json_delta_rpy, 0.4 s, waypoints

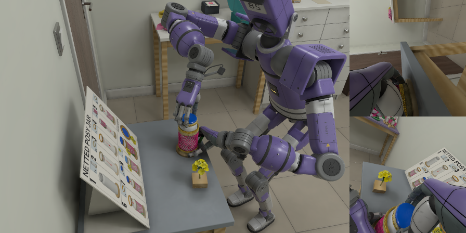R 487 50 933, 0 0 -100, 84 55 0, 55, tips 15 13 124, 21 82 125, 3 84 125, -13 76 122. L 483 50 790, 79 -30 -53, 31 95 -8, 72, tips 4 -4 123, 14 -91 124, 3 -90 125, -12 -89 122. Camera 933 779 1588, -37 -70 -60, -88 47 0

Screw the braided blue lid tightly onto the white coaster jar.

{"right": {"position": {"x": 1.8, "y": 0.9, "z": -4.1}, "rotation": {"roll": -0.1, "pitch": 0.2, "yaw": -43.2}, "grip": 0.42, "thumb": {"thumb_x": 1.9, "thumb_y": 27.7, "thumb_z": -5.0}, "index": {"index_x": -1.0, "index_y": -18.0, "index_z": -1.9}, "middle": {"middle_x": 1.4, "middle_y": -13.0, "middle_z": -2.0}, "ring": {"ring_x": 1.0, "ring_y": -3.0, "ring_z": 0.0}}, "left": {"position": {"x": 1.4, "y": 0.9, "z": -18.9}, "rotation": {"roll": 2.0, "pitch": 1.5, "yaw": 0.0}, "grip": 0.59, "thumb": {"thumb_x": 11.3, "thumb_y": -2.5, "thumb_z": 1.2}, "index": {"index_x": 7.0, "index_y": 2.7, "index_z": 1.7}, "middle": {"middle_x": 1.7, "middle_y": 2.3, "middle_z": 0.0}, "ring": {"ring_x": 0.1, "ring_y": 0.2, "ring_z": 0.0}}}
